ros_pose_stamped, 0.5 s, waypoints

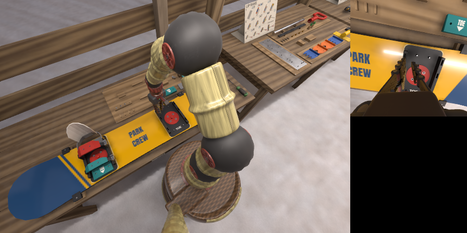R 463 -47 96, 0 -1 -100, 14 -99 1, 17. Base. Camera 26 152 867, 39 -28 -88, -59 -81 0
pose: {position: {x: 0.4632, y: -0.0469, z: 0.0962}, orientation: {x: 0.997, y: 0.072, z: 0.002, w: 0.003}}
gripper: {position: 0.0167}
base: {forward: 0.0000, left: 0.0000, turn_left: 0.000}

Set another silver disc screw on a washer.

pose: {position: {x: 0.6280, y: 0.0638, z: 0.0771}, orientation: {x: 1.000, y: -0.007, z: 0.002, w: 0.001}}
gripper: {position: 0.0219}
base: {forward: 0.0001, left: 0.0000, turn_left: 0.000}
